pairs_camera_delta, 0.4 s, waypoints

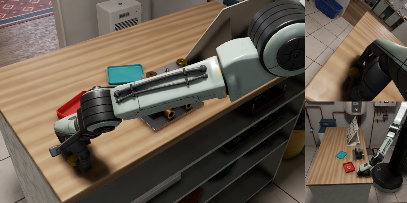R -193 144 813, -2 79 62, -63 -49 60, 24, tips 23 26 129, 22 86 130, 8 52 90, -13 48 80. Camera 628, 2 -78 -62

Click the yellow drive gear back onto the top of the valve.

position x=+0 y=+7 z=+6 rotation rx=+0.0 ry=-0.1 rz=+0.1 grip=+1 thumb thumb_x=+0 thumb_y=+0 thumb_z=+0 index index_x=+0 index_y=+0 index_z=+0 middle middle_x=+0 middle_y=+1 middle_z=+0 ring ring_x=+0 ring_y=+0 ring_z=-1
